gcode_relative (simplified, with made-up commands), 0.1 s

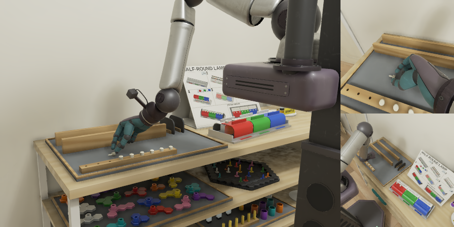R 464 317 37, 3 56 -83, 100 -5 0, 10, tips 15 29 125, 15 65 125, 6 44 74, -10 40 66, -21 39 59. Base. Camera -440 708 369, 81 -54 -22, -55 -83 1

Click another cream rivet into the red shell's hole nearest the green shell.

G91 G1 X0.0 Y0.0 Z0.0 A0.3 B-0.2 C-0.2 S9.7
